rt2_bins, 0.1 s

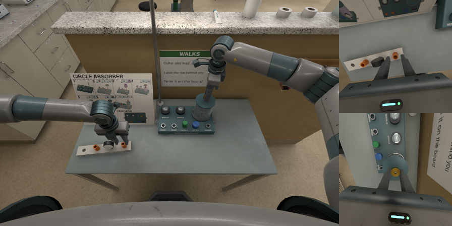R 615 -190 198, 0 0 -100, 97 -23 0, 30. L 420 240 76, 0 1 -100, 0 -100 -1, 39. Base. Head 0 55. Camera 129 0 750, 57 0 -82, 0 -100 0

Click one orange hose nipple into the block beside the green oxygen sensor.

0 128 128 128 128 128 133 173 128 128 121 128 128 128 177 128 128 128 128 128
